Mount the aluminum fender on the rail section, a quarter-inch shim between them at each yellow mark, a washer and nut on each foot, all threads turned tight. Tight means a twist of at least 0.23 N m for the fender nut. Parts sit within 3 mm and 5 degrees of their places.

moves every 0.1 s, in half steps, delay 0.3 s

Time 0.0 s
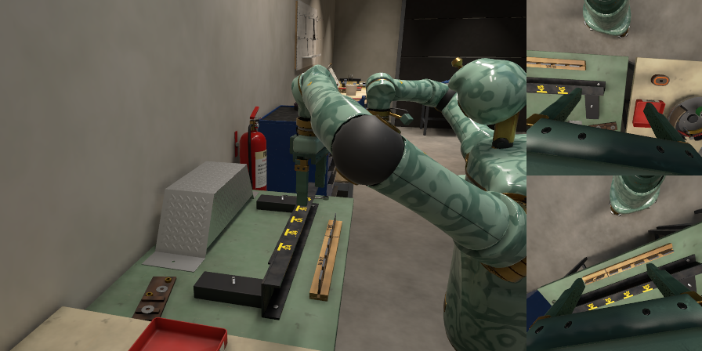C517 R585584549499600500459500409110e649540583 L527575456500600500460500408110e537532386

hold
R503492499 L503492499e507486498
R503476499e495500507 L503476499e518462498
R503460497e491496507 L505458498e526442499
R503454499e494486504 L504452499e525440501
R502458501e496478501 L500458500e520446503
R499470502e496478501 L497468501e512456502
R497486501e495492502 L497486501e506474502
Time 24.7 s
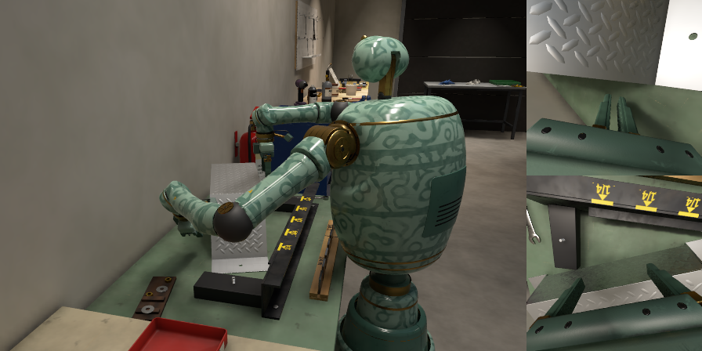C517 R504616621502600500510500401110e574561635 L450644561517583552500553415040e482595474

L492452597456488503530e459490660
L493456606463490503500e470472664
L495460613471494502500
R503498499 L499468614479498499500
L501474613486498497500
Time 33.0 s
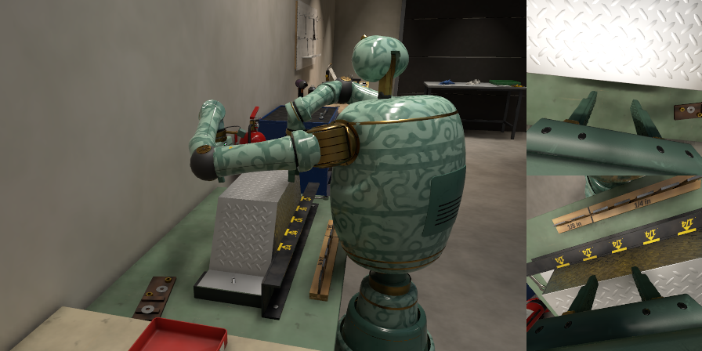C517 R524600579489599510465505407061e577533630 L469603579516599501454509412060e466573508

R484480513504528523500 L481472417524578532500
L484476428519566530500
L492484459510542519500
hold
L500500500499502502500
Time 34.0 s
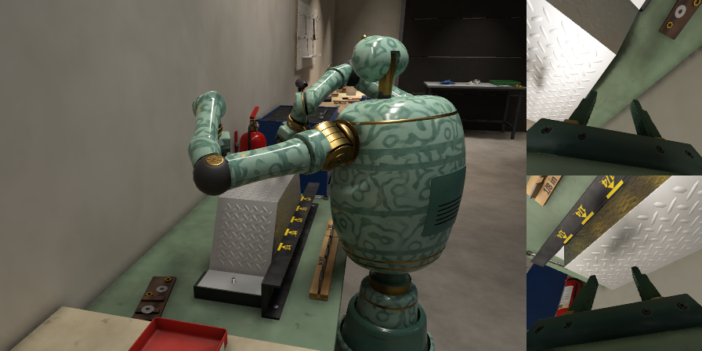C517 R517592592466589530434500425061e581524629 L462593554496597526401500484060e475569474

B490501510
B477502523
B464503536
B454504546
B446504554
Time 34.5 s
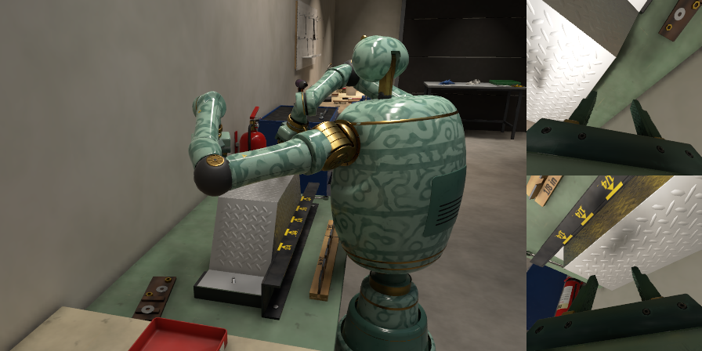C517 R517593589465589529436500423061e581524624 L463594549495597525402500482060e479569466

B441503560
B437503564
R504498499500500500500 B436503565
B439503562
B444504557
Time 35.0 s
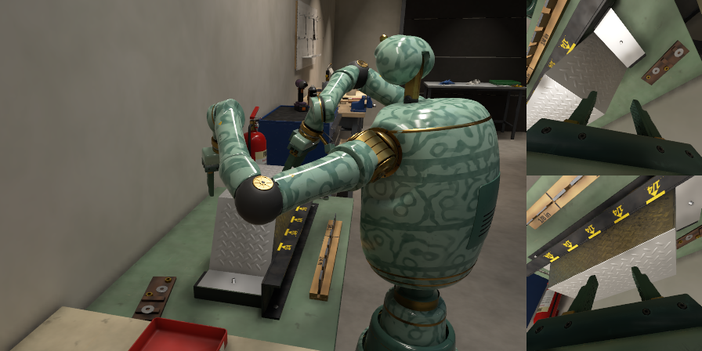C517 R525592549460589522452500412061e581524595 L481594500491597524407500463060e515569419

B452504549
B461503540
B471502529
B483501516
hold
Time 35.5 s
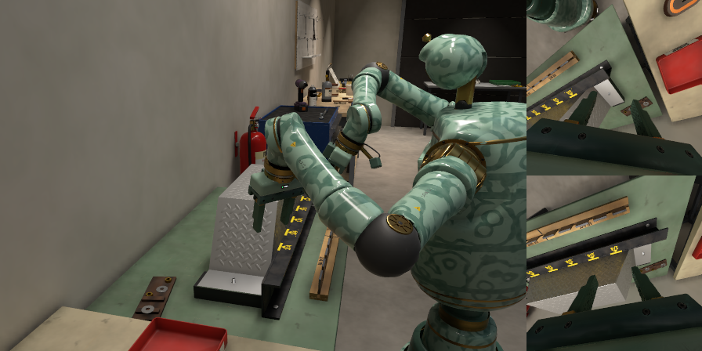C517 R544592509456589513472500404061e588524568 L511593451485597522417500444060e557569382

hold
hold
hold
hold
hold
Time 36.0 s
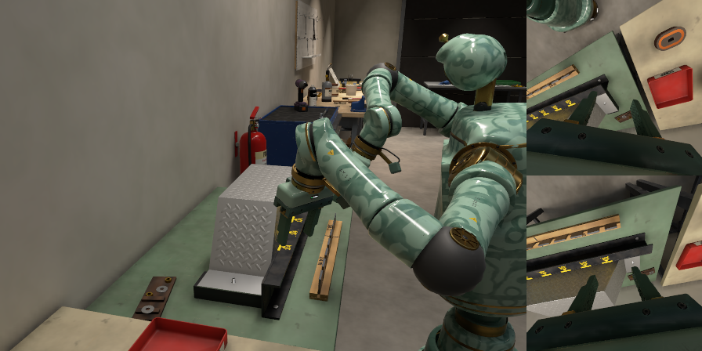C517 R548592503456589511476500403061e589524564 L517594444485597521419500441060e564569378

hold
hold
hold
R497528508
R492564516
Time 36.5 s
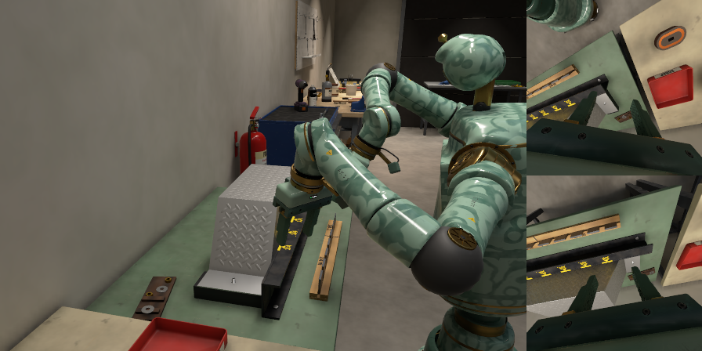C517 R548592502456589511476500403061e589524564 L517593443485597521419500441060e564569378

R488596521
R486612520
R490622516
R497626508e474588495
R509620486e477588475
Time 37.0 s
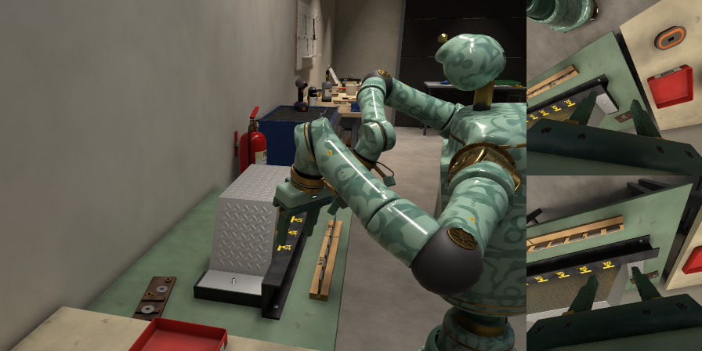C517 R546608506456589511476500403061e585535565 L517593443485597521419500441060e564569378

R517608466e482592462
R512590466e489594472
R502568482e496584492
R496538494e500550500
Re501518503
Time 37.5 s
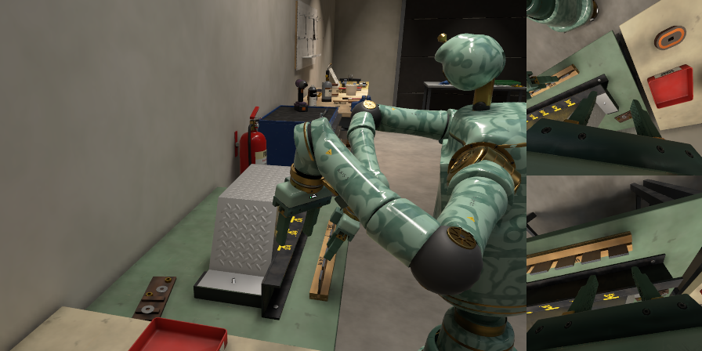C517 R547639503456589512476501403061e579559560 L517593443485597521419500441060e564569378

hold
hold
R495510502499500502500e502524505
R488522504e505544510
R485526505501500504500e504540506
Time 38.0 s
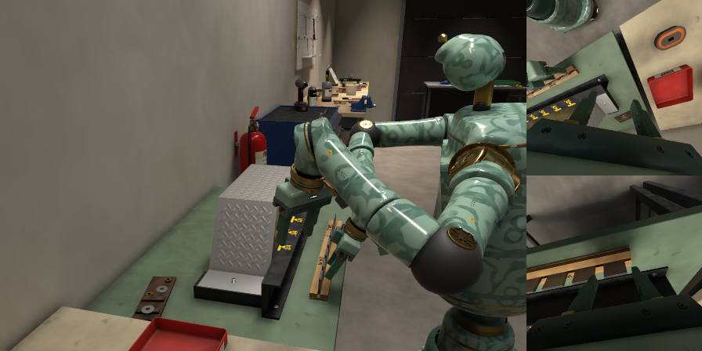C517 R546646501456589511475500403061e579566560 L518593443485597521419500441060e564569378

R486524503
R491514501
R498504499
hold
hold
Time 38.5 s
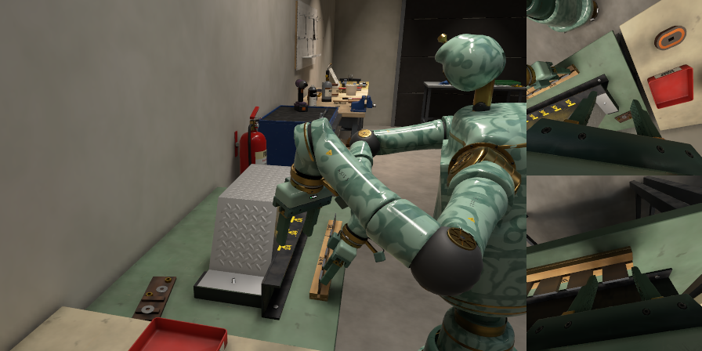C517 R543652502454588512475500403061e580574561 L517593443485597521419500441060e564569378

R500500500500502500460
R500500500500502500460
R502498501500500500460
R502498501500500500490
R500494500500500500490 L501504504500498500500
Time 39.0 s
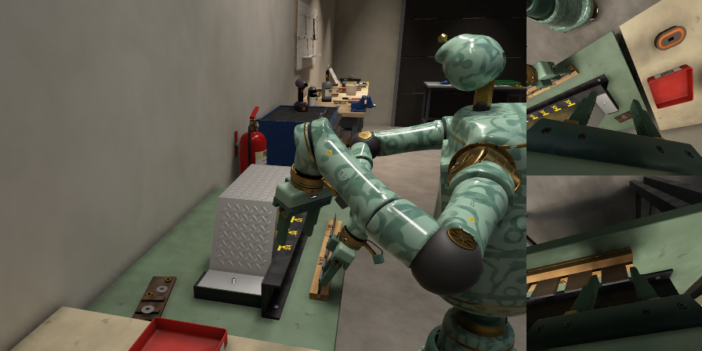C517 R543652502454588512475500403047e580574560 L517593443485597521419500441060e564569378

R500470500500500500490 L504526523500492500500
R498444506 L510552544501484503500
R482424525 L515578565501476503500
R465414549 L520594580503470503500
R455416571 L523600587505466504500e474590554
R455424588 L532598588505464504500
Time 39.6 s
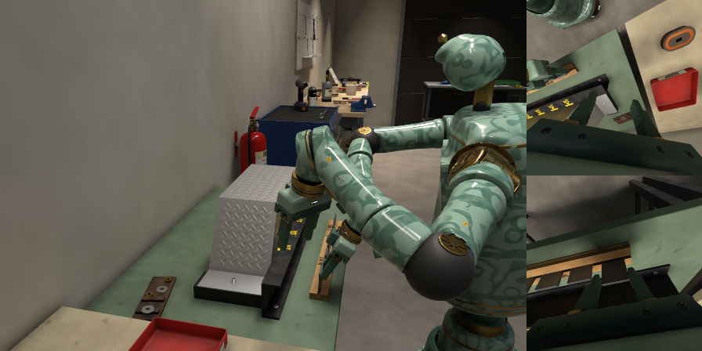C517 R543644503454588512475500403047e580567564 L519601450482596520425499434060e561576381

R470440604501498503500 L544588590505464504500
R491460618 L554576592504468506500
R509480622 L561558601505472508500e480578597
R518492626 L565542609505474510500e479574616
R527502625 L563530613503478510500e478556630
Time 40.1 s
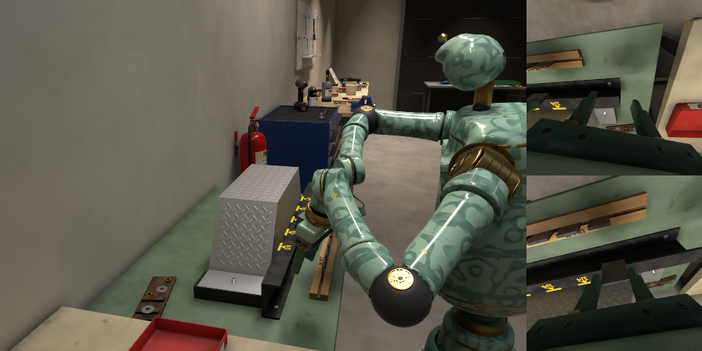C517 R533625526453588511476500403047e587556587 L527627473473595516449501414060e555599399

R529506624 L564524615503482510500e477536639
R528506623 L564520615502484511500e471510638
R523504623 L557524606502484511500e471486632
R518502626500500500500 L535538579502488507500e495498590
R513502626 L511548545503494503500e518520538
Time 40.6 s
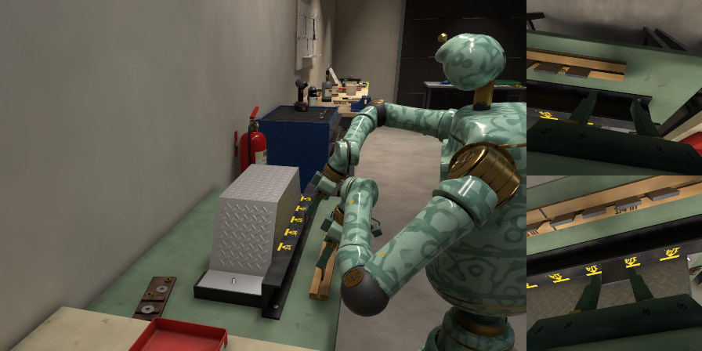C517 R539624560453588511476500403047e607557613 L544638503461591513468500405060e548611434

R506496624 L502534518
R500494623
R496494626
R494496621
R490506592
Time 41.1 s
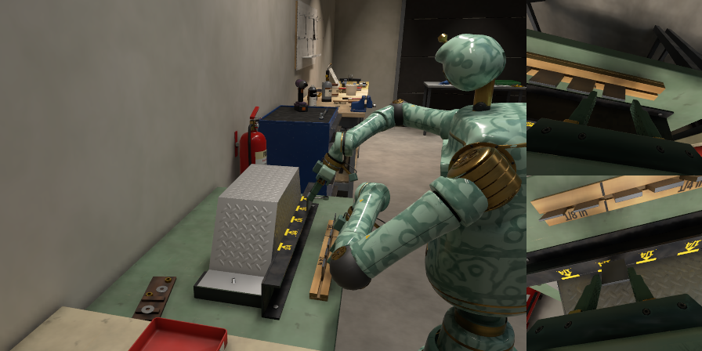C517 R542624594453588511476500403047e630559626 L550647519455589511475499403060e549613447

R488516557
R492514527
hold
hold
hold
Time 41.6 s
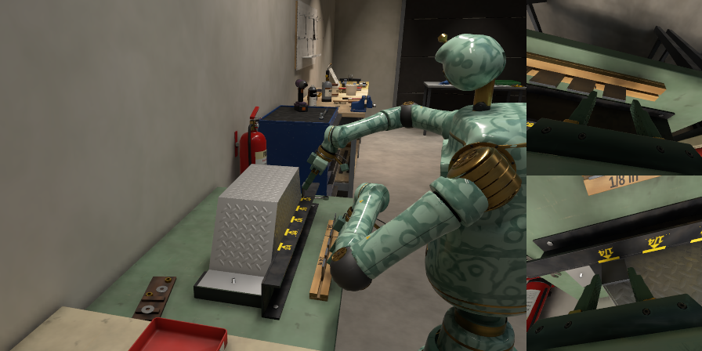C517 R540627619453588511476500403047e635562628 L550647518456589511475500403060e549613446

hold
R500498500
R496500501 L498506499
R486504503e485496495 L491518501499498502500
R483512505 L487526502
R490516503 L487526502
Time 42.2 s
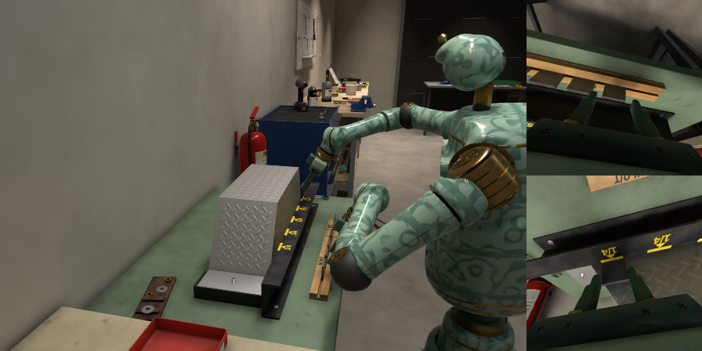C517 R540627620453587512476500403047e635562628 L550647518456589511475500403060e549613446

R500522500 L491520501501500503500
R500526500 L496510501
R500530500501500498500
R500530500
R501522498501500498500
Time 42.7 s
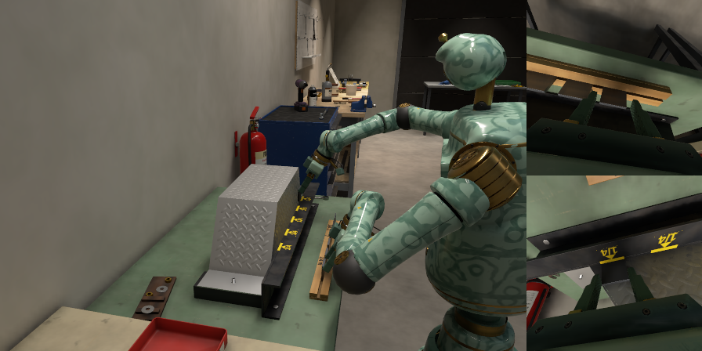C517 R538631620453587512476500403047e632564627 L547653519454588511476499403060e551614445

R500510500
R500502500
hold
hold
R500498500500500500513 L500498500500500500460
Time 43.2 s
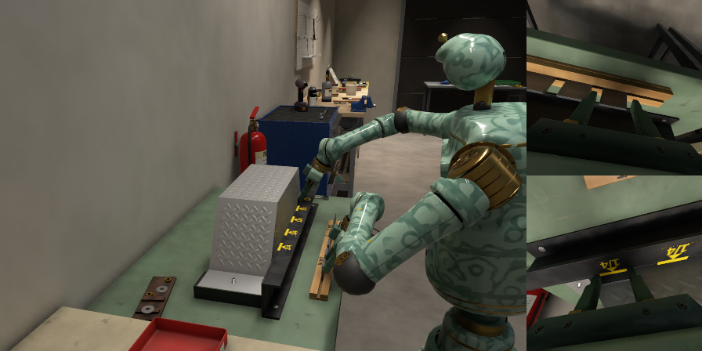C517 R538637620454588512476501403047e630566626 L547653519454588511476499403060e551614445

L500498500500500500460
L500500500500500500460
L500500500500500500490
R508486496 L503486499500500500490
R518464492 L503460499500500500490
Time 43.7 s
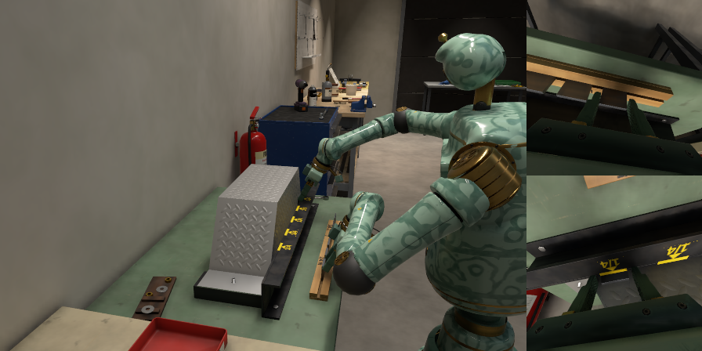C517 R537637620454588512476501403060e630566626 L547653519454588511476499403047e551614445

R539460469 L489434502
R562480435 L466418505
R570506408498500499500 L444412507
R566522394499500497500e508502503 L426412511
R556530388 L411428510501500503500
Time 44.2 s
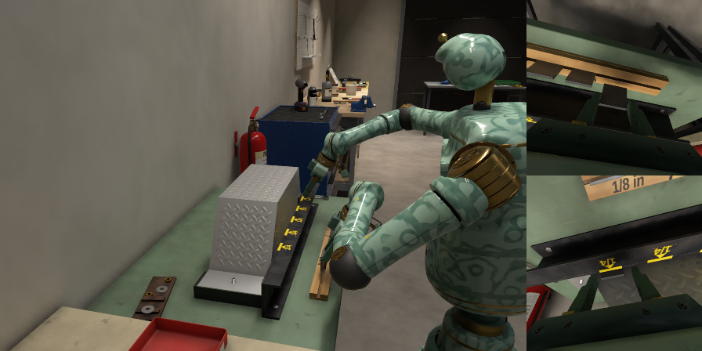C517 R545631613454588512476501403060e637563628 L544641519454588511476500403047e547609447

R541532383 L399448508502500505500
R539530380 L407476504
R545522382 L430504504501498504500
R538522407498500499500 L461516503
R518536445e459524479 L485510501501500503500
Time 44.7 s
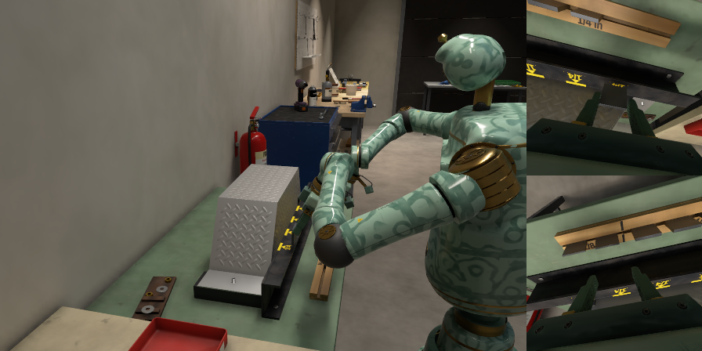C517 R559639583455588512476501403060e631567626 L520625522453588511476500403047e540600448

R503538474
R500520489
hold
hold
hold
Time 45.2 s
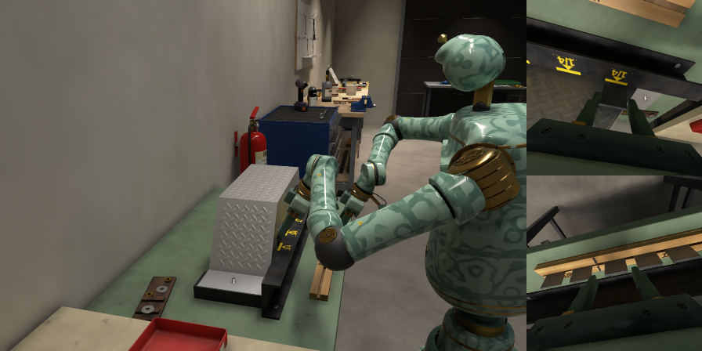C517 R563646569455589511476500403060e622573622 L515627522452587511477500403047e541601448

hold
R493512502 L493506502499500497500
R486524503501502503500 L486512503499500496500
R484530503 L489518502
R487526502 L496520501
R494516500499500502500 L501524498498500499500
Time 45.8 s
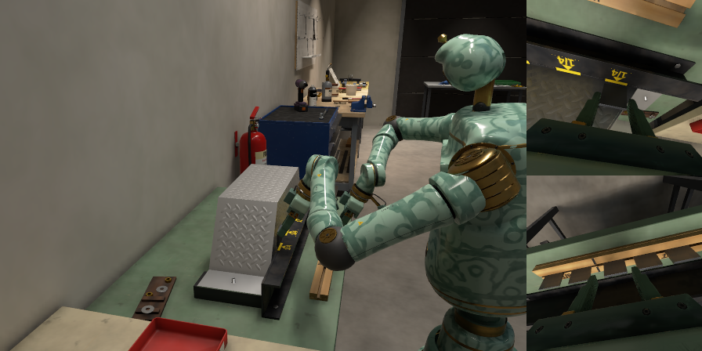C517 R562648569455589511476500403060e621574621 L514628522453588511477499403047e541601448

R497504501 L500528500
L502530501501500498500
L500528500501500498500
L501518498
hold
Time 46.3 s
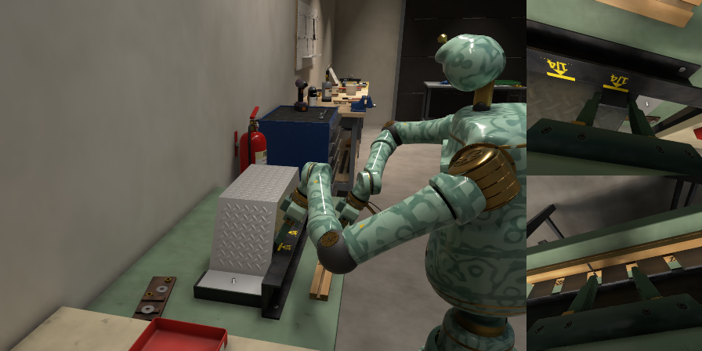C517 R560652570454588512475500403060e621577620 L513635523454588510477499403047e543604448

hold
hold
R501500498500500500460 L502498501500500500513
R501500498500500500460
R500498500500500500460
R502498501500500500490
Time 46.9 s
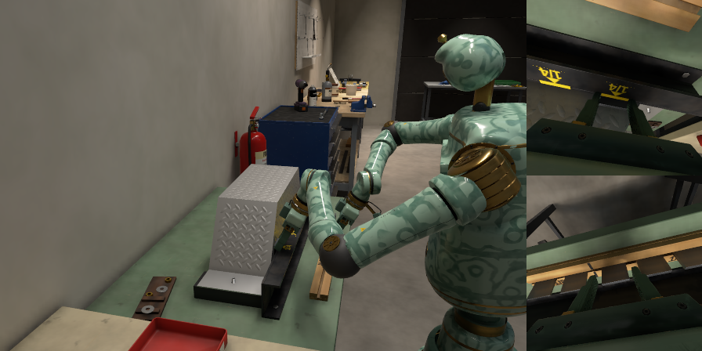C517 R560652570454588512475500403060e620577620 L513638523455589510477499403047e543605447

R500484500500500500490 L507486498
R500456500500500500490 L520460497
R489432513 L551450501
R472416537 L592460517
R454414556e520438516 L615486529
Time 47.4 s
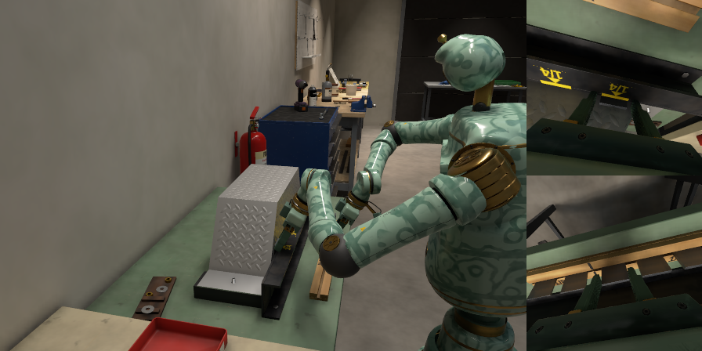C517 R560650570454588512475500403047e621575621 L514636523455589510477499403060e543604448

R443414569e521440512 L620514538498502499500e503488550
R432428571501500503500e512458507 L614538537e511496553
R418448572e496478499 L613554535
R421478565501498503500e482496491 L589562530
R439506550 L546562521
